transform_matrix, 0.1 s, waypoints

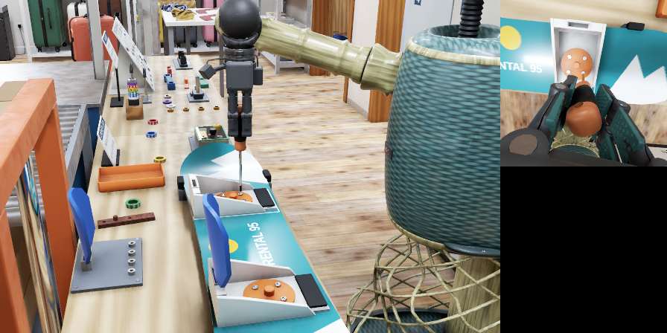R 563 88 223, 0 0 -100, -2 -100 0, 30. Base. Camera 570 1203 600, -2 -92 -39, -100 2 0
matrix: 1.000 -0.020 -0.004 0.563 -0.020 -1.000 -0.004 0.088 -0.004 0.004 -1.000 0.223; gripper: 0.030
base: 0.000 0.000 0.000

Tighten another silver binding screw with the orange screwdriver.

matrix: 1.000 -0.030 -0.004 0.565 -0.030 -1.000 -0.005 0.088 -0.004 0.005 -1.000 0.220; gripper: 0.021
